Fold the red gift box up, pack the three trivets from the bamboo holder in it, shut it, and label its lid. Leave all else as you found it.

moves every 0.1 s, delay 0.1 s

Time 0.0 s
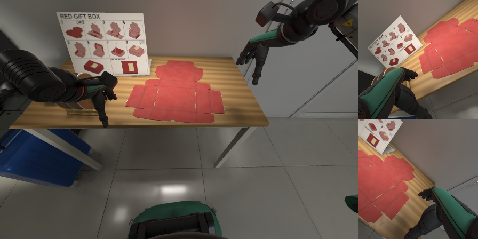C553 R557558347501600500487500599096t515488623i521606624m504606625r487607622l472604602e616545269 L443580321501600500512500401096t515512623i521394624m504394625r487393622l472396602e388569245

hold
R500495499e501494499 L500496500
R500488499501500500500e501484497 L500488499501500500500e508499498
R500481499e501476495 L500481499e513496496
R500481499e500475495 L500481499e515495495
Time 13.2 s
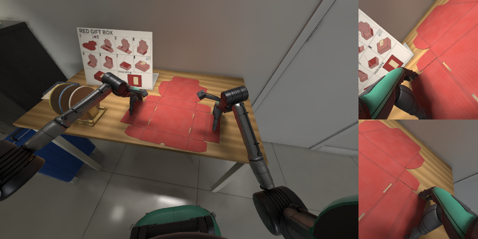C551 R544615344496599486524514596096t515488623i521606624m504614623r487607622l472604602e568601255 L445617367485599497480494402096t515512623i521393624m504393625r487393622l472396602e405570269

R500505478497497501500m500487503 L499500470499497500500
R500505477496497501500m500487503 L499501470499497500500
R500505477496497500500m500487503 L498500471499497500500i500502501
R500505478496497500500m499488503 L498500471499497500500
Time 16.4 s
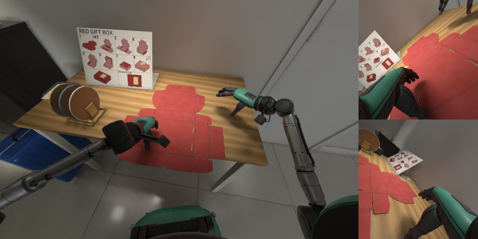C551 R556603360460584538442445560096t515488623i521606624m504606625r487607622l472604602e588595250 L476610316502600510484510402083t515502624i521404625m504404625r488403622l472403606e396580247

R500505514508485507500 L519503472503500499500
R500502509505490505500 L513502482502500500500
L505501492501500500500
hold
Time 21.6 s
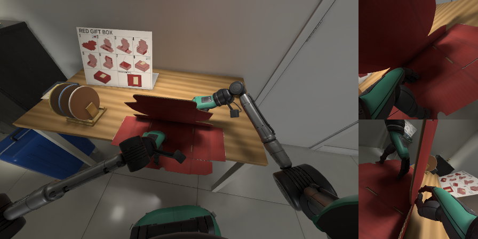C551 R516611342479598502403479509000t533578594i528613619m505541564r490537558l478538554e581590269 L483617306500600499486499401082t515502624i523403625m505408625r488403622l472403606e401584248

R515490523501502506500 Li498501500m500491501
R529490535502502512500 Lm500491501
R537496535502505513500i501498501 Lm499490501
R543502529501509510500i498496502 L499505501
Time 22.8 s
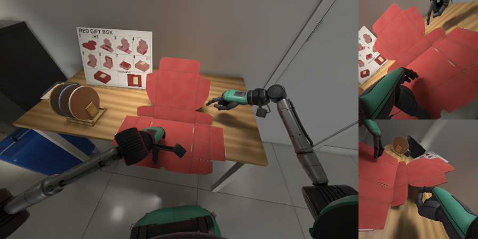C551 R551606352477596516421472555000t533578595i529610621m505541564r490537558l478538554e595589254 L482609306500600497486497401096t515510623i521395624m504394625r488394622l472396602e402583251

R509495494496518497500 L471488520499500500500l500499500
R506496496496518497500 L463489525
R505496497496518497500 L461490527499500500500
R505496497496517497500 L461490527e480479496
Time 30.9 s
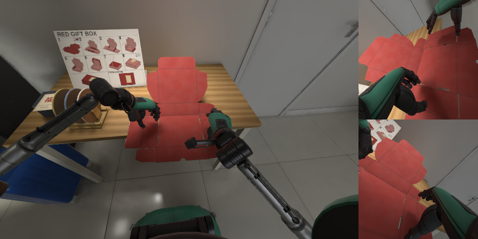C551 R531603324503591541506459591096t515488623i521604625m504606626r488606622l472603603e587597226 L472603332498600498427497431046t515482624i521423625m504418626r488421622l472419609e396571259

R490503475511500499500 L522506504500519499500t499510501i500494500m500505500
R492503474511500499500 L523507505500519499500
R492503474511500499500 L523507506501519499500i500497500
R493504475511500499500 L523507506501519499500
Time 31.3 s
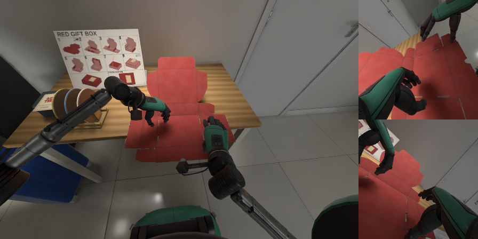C551 R526603313504582557506443582096t515488623i521604625m504606626r488606622l472603603e589593211 L482605334497600499410497457046t515483624i521422625m504422625r488421622l472419609e405572267

R492504475511500499500 L523507506500519499500
R492504474511499499500 L523507506500519499500
R493503476510499499500 L521507505500518499500
R496502485507500500500 L514504504501511500500
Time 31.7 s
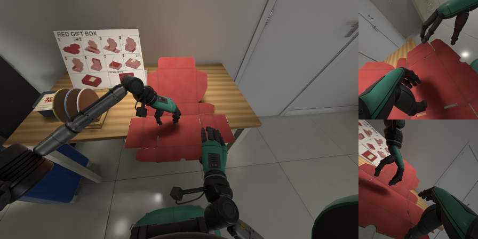C551 R523604305505573568505432573096t515488623i521604625m504606626r488606622l472603603e590589205 L491608336498600499402498480046t514484624i521422625m504422625r488421622l472419609e412572272

R498501495503500500500
L500500500500500500500
hold
hold
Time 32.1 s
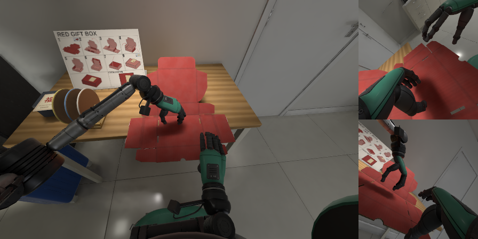C551 R522605301505569572505428569096t515488623i521604625m504606626r488606622l472603603e591588203 L494609337498600500401498490046t514484624i521422625m504422625r488421622l472419609e416571275

hold
hold
R500499499
hold
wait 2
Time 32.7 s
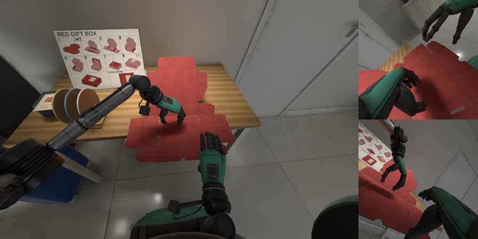C551 R522605301505569572505428569096t515488623i521604625m504606626r488606622l472603603e591588203 L494609337498600500401498489046t514484624i521422625m504422625r488421622l472419609e416571275

R499519501505500500500e502502508 L499511500
R498536504510500499500 L498522500
R498533515509500499500 L499525499
R498516524 L500519500
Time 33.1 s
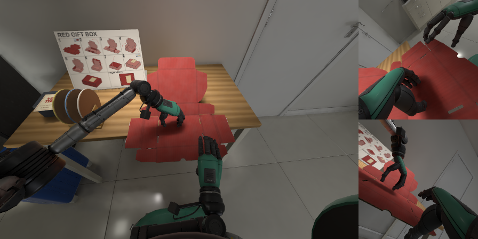C551 R521615304506562578504421562096t515488623i521604625m504606626r488606622l472603603e591590208 L494617337498600500401498489046t514484624i521422625m504422625r488421622l472419609e417574274

R499493521 L500511500
R499477513
R499468512498499500500 L498509500i499498501m499498501
R499469516496500501500 Lt501500500
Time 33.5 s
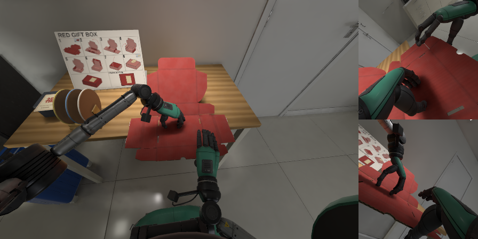C551 R521609311505562578504422562096t514483621i521604625m504606626r488606622l472603603e589592211 L494617338500600500401500489045t514484624i521424625m504424625r488421622l472419609e417574274

R500477518490500502500t501506502 Li500497501
R500487518484500502500
R500494517481499503500t502507503 Lt501501501m500497501
R500498517481499503500t502507503e486512518 Li500497501
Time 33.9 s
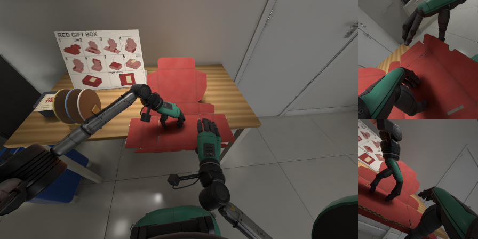C551 R521603317503576565505435576096t514485622i521604625m504606625r488606622l472603603e584596213 L494617338500600500401500489045t515483624i521424625m504423625r488421622l472419609e417574274

R500501516481499503500e487513524 Li500496501
R499503515480499503500t501507503e485513526 Lm500497501
R499505513480499504500t501506502e483512527 Lt501502500
R499506513480500504500e482510528
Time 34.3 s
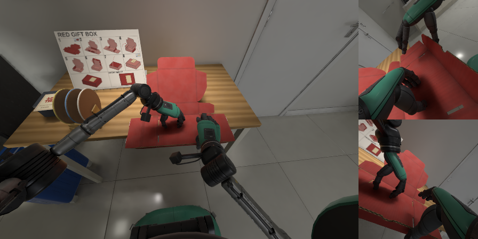C551 R520604321498591542506458590096t515487623i521604625m504606625r488606622l472603603e578600223 L494617338500600500401500489045t515483625i521423625m504423625r488421622l472419609e417574274

R500506515480500503500 Li500496501
R499503518481500503500 Lt501502500
R497499525485500502500 Lt500502500i500496501
R496497530491501501500 Li500495501m500497501
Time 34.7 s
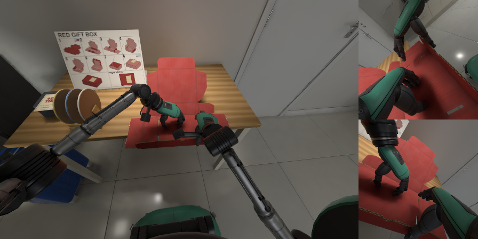C551 R520606327494598519506482598096t515489623i521604625m504606625r488606622l472603603e569604236 L494617338500600500401500489047t516485625i521423626m504422625r488421622l472419609e417574274

R497503531497501500500
R500509524501501500500 L499510499t499500500
R504503500499500500500 Lt500499500
R508495475495499500500t502507503
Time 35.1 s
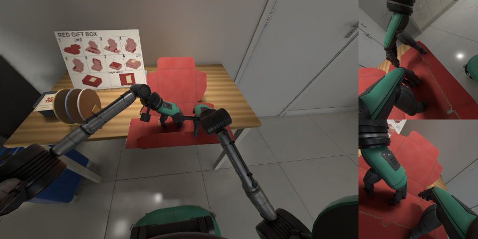C551 R519606334494599516506485599096t516487623i521604625m504606625r488606622l472603603e566604243 L494617338501600501401501489048t515486625i521423626m504422626r488421622l472419609e417574273

R512497465494494497500t501506502 Lt500498500i501495500
R516505468495489495500t500504501 Lm500498500
R521511477495486494500
R526513487494485495500t499500500 Lt499498500
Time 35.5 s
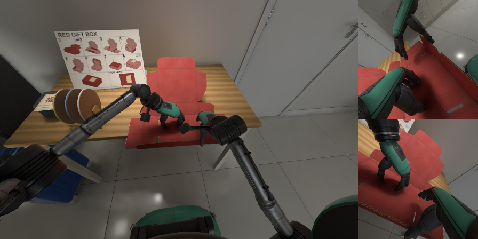C551 R525607321498600508492492599096t517493625i521604625m504606625r488606622l472603603e575602235 L494617338500600501401500489048t515485625i521422625m504421625r488421622l472419609e417574274

R533514498494484497500t498496499
R535513505494485499500t498495499
R525508505496491500500
R510503503498497500500 Lm500499501
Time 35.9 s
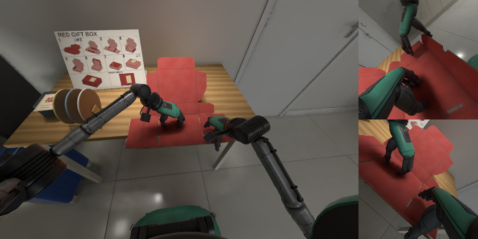C551 R536611320500600501473499596096t516489623i521604625m504606625r488606622l472603603e584599232 L494617338500600500401500489048t515485625i521422625m504421625r488421622l472419609e417574274

Lt499497499
hold
Lm499500501
Lt500501500
hold
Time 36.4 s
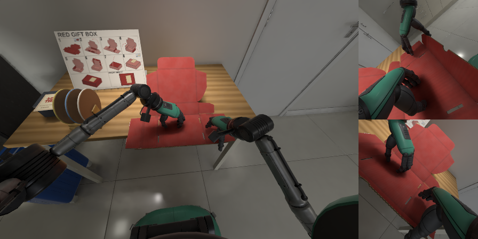C551 R537612320500600500472500596096t515488623i521604625m504606625r488606622l472603603e586598232 L494617338501600501401501489045t515483624i521423625m504422625r488421622l472419609e417574273

R500501502
Li501495501
hold
Lt501502501m500499501
hold
Li501495501
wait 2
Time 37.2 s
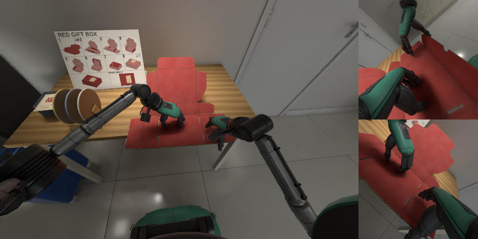C551 R537612321500600500472500596096t515487623i521604625m504606625r488606622l472603603e586598233 L494617338500600501401500489046t515483625i521423625m504422625r488421622l472419609e417574273

Rt500501500 Li501494501
R500500504
R499496518500499500500
R496493532
R489491537
R480492533500501500500
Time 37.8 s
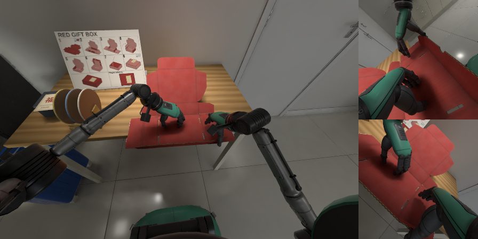C551 R536610329500600500471500596096t515488622i521604625m504606625r488606622l472603603e583599244 L494617338500600501401500489046t515484625i521423626m504422626r488421622l472419609e417574274

R471493525500504500500
R466497516500508500500t501502500 Lt500501499
R464503503500510500500t502504501
R466509492500511500500
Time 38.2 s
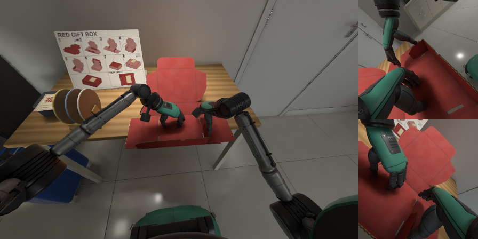C551 R524608337500600500478500598096t514489622i521604625m504606625r488606622l472603603e572600254 L494617338500600501401501489047t515485624i521423626m504422626r488421622l472419609e417574273

R474512482501510500500t502503501 Lt500499500i501493500
R488511481501506500500
R513499495500498500500t502500500
R537488513499491501500t500502502i500497501m500497500r500497500l500497502
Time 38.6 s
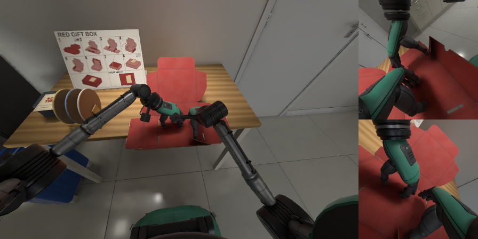C551 R516611331500600501489499599096t516493624i521604625m504606626r488606622l472603603e570602250 L494617338501600501401501489047t515484624i521422625m504422625r488421622l472419609e417575273

R552491520499488503500t499500501i500496501m500495500r500495500
R556501520499489506500t499504501i500496501l500496502 Lm499500501
R556507521498490507500i500498500m500495500r499496500l500497502
R553507527498491508500m500495500r499496500 Lt499500501
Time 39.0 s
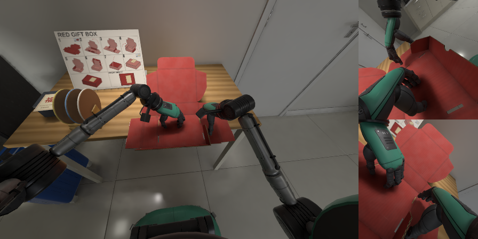C551 R536609338495600499474500596088t515495625i521597627m504601625r488601622l472599605e583598249 L494617338500600501401501489047t515484624i521422625m504422625r488421622l472419609e417574273

R549506533497491508500
R542504540497491509500t500503501i500506499m500499500r500497500l500499501
R527502549498493507500t500519501i500497500m500496500r500498500 Li500495501
R508502551499495505500t500502499i500502498m500495500r500496500l500496502 Li500496501
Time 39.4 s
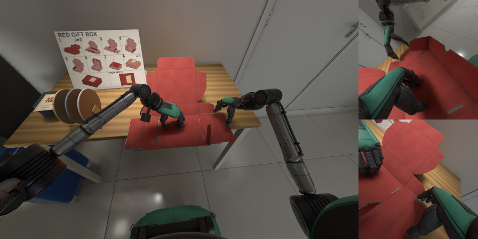C551 R553611350486599494462500593084t515497625i521596627m504597625r487598622l472597606e587593255 L494617338500600501401500489047t515484625i521421625m504422625r488421622l472419609e417574274

R483501540499497503500i500496499r500496500l500498501 Lm500499501
R468500520t500495499i500494499m500495500r500494500l500496502
R469498491501500498500t500502500i500490500m500495500l500497501
R478495468503500495500t500508500i500490500m500493500r500494500l500493502 Lt500500499
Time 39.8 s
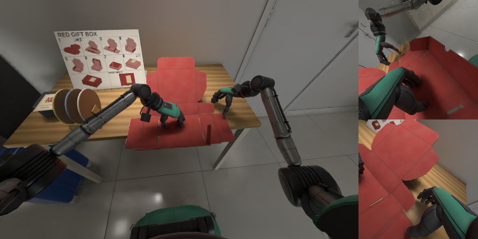C551 R550611365481598491457500590076t515501625i521593626m504592625r487593622l472594608e583589270 L494617337500600500401500489047t515484625i521421626m504423625r488421622l472419609e417574273

R479489460504500492500t500510500i500491500m500494500r500490500l500493501
R473486464505501489500t500509500i500503500m500493500r500489500l500494500 Li500496500
R463488473505503487500t500509500m500495500r500495500l500495500 Lm501498500
R456494482503506489500t500504500m500495500r500495500l500495500 Li500496500
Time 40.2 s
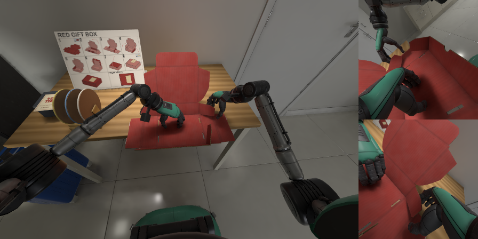C551 R539607350494600498459499591056t515512625i520586626m504583625r487581622l472584609e583594260 L494617338500600501401501489047t515484624i521422625m504423625r488421622l472419609e417574273

R452502493502509492500m500495500r500495500l500494500
R453509503501511495500t500503500i501502500m500495500r500495500l500495500
R460516512500510498500t500504500m500495500r500495500l500495500 Li499497501
R473515516501507500500t500500499i501500500m500503500r500505500l500505500 Li499498501m500499501
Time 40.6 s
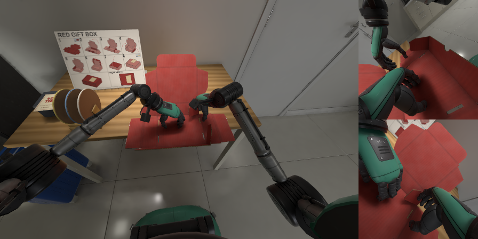C551 R521608348504600501472500596051t515517625i520590626m504576625r487575622l472578609e572596265 L494617338500600500401501489047t515484624i521421625m504422625r488421622l472419609e417574273

R495497506504500504500t500496500i500489500 Lt500501501
R514475494507493509500i500488499
R524464487509488511500i500490499
R528465486508487511500t500495500i500501500m500504500r500504500l500503500e529500478
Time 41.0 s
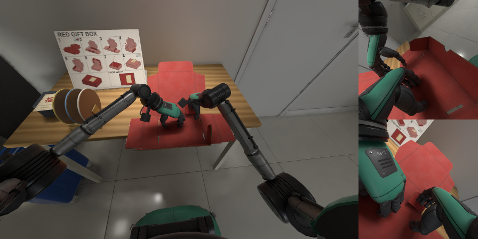C551 R520604349496600508470491595050t515514625i521579625m504580626r487581622l472583609e576596261 L494617337500600500401500489047t515484625i521422626m504422625r488421622l472419609e417574273

R536474485504487511500t500490500i500510501m500509500r500509500l500508500e529498476 Li500498501
R544483485500487512500t500486500i500516501m500514500r500514500l500511498
R549488485499486512500t500483500i500516500m500516500r500515499l500512496 Lt501500500
R551491484499486512500t500483498i500514499m500517499r500516499l500512494 Li500498500
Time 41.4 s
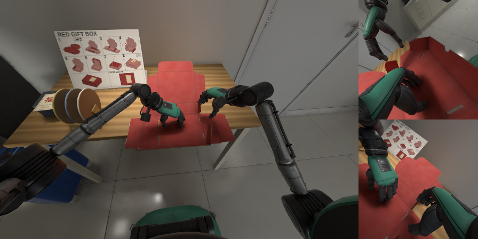C551 R534593342479597510455481587074t515502625i521591626m504592626r487592622l472593608e588594251 L494617337501600500401501489047t515484625i521422626m504422626r488421622l472419609e417574273

R551497482500487510500i500510499r500509500e517495473 Lt500501499
R549505480502488508500i500507498r500507500l500507496e510499471
R544516477505489504500m500502500e504502465
R540525475508490501500t500499500
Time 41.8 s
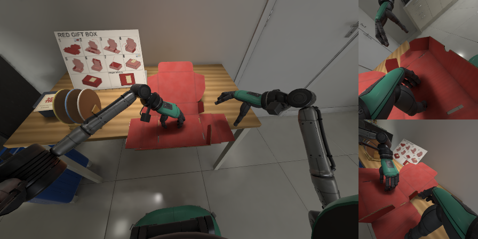C551 R553593334465593508443472577096t515489623i521603625m504605625r487606622l473600604e593594238 L494617337501600500401501489047t515485624i521422625m504422625r488421622l472419609e417575273

R538529474510491500500l499504498 Lt500499500
R538530473511492500500 Li500498500
R538530473511492500500
R537530474511492499500 Li500499501
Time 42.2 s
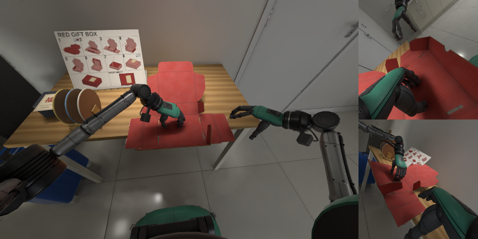C551 R566603325463592516435463566096t515488623i521601626m504606625r487607622l472604603e591595226 L494617337501600500401501489047t515484624i521422625m504422625r488421622l472419609e417575273

R537531474511492499500
R533528476510493499500 Lt500500501m499499501
R521518485506495500500
hold
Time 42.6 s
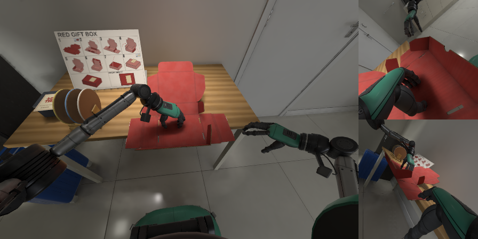C551 R582615314462588527428453551096t515488623i521601626m504606625r487607622l472605602e588595216 L494617337501600500401501489047t515484624i521422626m504422625r488421622l472419609e417575273

hold
hold
R499519504503497505500 Lt500500499i500499500
R498538507506493511500
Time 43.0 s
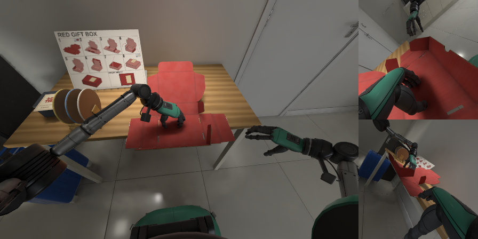C551 R583616314461588527427452550096t515488623i521601626m504606625r487607622l472605602e588595218 L494617337501600500401501489046t515484625i521422626m504422626r488421622l472419609e417574274

R496549509508490514500 Li500499500m500499500
R494545509508491513500
R482531505505494508500
R470514501502497504500
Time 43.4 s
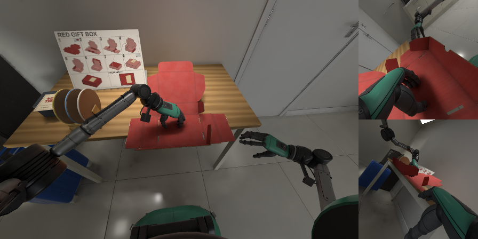C551 R581632317444577530432436536096t515488623i521601626m504606625r487607622l472605602e586598227 L494617337501600500401501489046t515484624i521422625m504423625r488421622l472419609e417575273

R471495499 Lt500500501m500498501
R480480499500500501500t500502501i501500500m500496500r500497500l500498501
R488469503501499502500t500504501i500501500m500498500r500495500l500496502
R490465509502497503500t500517504i500494502m501495501r500493500l500495503
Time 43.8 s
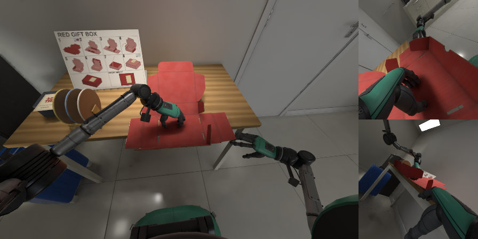C551 R571632317440574530434433533096t515488623i521601626m504604625r487606622l472604602e581600225 L494617337501600500401501489046t515483624i521422625m504422625r488421622l472419609e417574273

R488464513502494504500t501532504i499486502m500491501r500493500l500495503 Lt500501500m501498500
R485466515501492504500t501535502i500482502m500490500
R481468515501490504500t501535497i500482500m500491499r500496500l500497502
R478470515501489503500t501523495i500487498m500493499r500496500l500496502 Lm500499501
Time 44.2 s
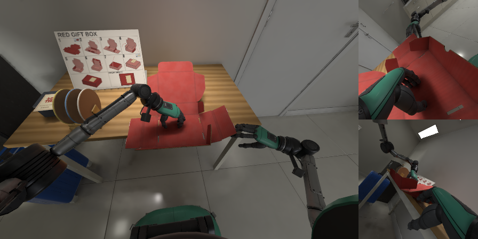C551 R564616321433570526435428525050t516522627i521584628m504591626r487597622l472598606e583599231 L494617337500600500401500489047t515484624i521422625m505421625r488421622l472419609e417574274

R472475514501487503500t499488497i500497497m500488499r500483500l500489503
R466482512501485502500t499488500i500494498m500480500r500476500l501477503 Lt500502500
R462492510500485501500t499483500i501501499m500486499r500486500l500486501 Li501499501m500500501
R461500508500486500500t500492500i500502500m500495500r500497500l500496500 Lm499500501
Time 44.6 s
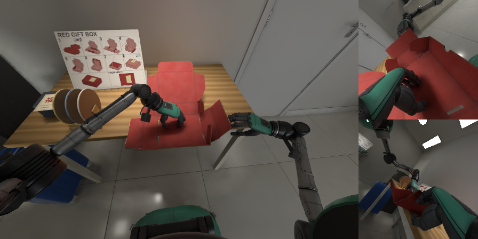C551 R552606325427567514434426511035t515523625i521574625m504572625r487577622l473579610e583599242 L494617337500600500401500489047t515484624i521422625m505421625r488421622l472419609e417574274

R464506506500488500500i500505500m500502500r500503500
R473509505500490500500t500497500i500505500m500506501l500502500 Lt501500500
R503505504500496500500m500506500 Lt500499500i500498500
R534497503500502499500i500504500m500505500
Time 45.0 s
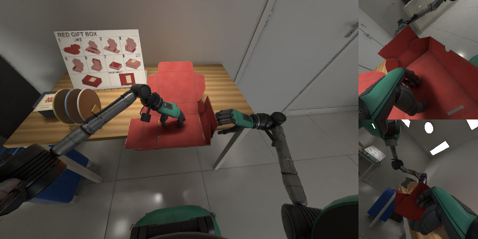C551 R540608327426567501433426500043t515516624i521576625m504574625r487578622l472580609e581598249 L494617337501600501401501489048t515485624i521423626m504422626r488421622l472419609e417575273

R551491503500504496500i500502500 Lt500499500m499500500
R552488504499503493500i500499500m500503500e531484502
R546482505499503490500e537479502
R538477505499502487500e533478502 L497506499499499502500t501502500i501495500m500497500r500497500l500497500
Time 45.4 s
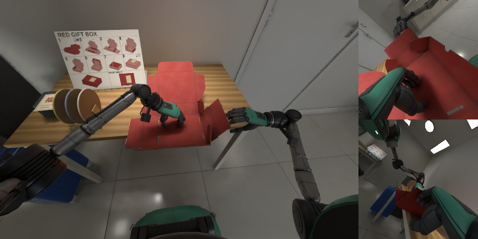C551 R560605328431572505428430504046t515516624i521579625m504578625r487578622l472580609e592592250 L494617337500600501401500489048t515485624i521422625m504422625r488421622l472419609e417574274

R523471505499501484500m500500501 L492489497499496502500t501509500i501488500m500490500r500491500l500491500
R508467505498501482500 L488467494500492501500t501515500i501482500m500485500r500488500l501491499
R498466503498500481500m500499500 L485449493501489500500t500511500i500489500m500489500e476484497
R491468502499499482500 L484449491500488500500t499501500i499501500m501500500r500499500l500499500
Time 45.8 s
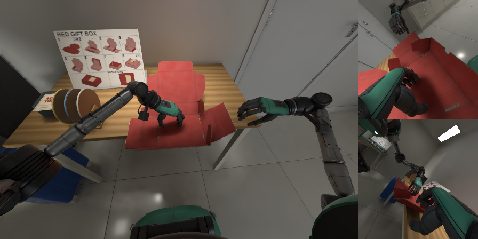C551 R568593329449586504414449507046t515516624i521578625m504578626r487578622l472580609e601584251 L491608335500600500402500482072t516495625i522407625m504409625r488411622l473411609e410571271

R476477504499498483500 L480462488500485500500t499502500i499501500m500499500r500496500l499493498
R460488507499497484500 L477478485499483500500t500508500i500494500m500493500r500491500l499490496
R449495507500496486500 L474489484499481500500t500514499i500487499m500486500r500488500l500489495
R444499506500496488500 L473495483500481500500t500513498i500488499m500487500r500490500l500492496
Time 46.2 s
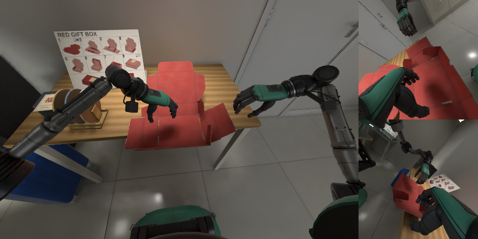C551 R557586331472596501404472504046t515516624i521578625m504577625r487578622l472580609e603580260 L482595331500600500408500461083t515502625i521404626m504404625r488404622l473406607e400568265

R443501506500496489500 L474497482500481500500r500492500l499493497
R443502506500496489500 L475497483500481500500l499494497
R443504506501496489500 L479499484500481500500l499494497
R444508506501496490500 L483501485499481500500
